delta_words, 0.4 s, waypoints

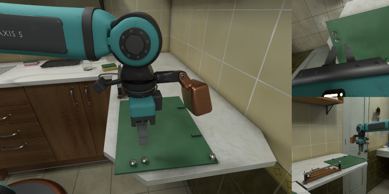R -17 268 291, 0 100 1, -12 -1 99, 26. Camera 1270, -1 49 87, 100 3 0

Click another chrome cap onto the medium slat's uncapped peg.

R right 3 down 68 near 13 ccw 1
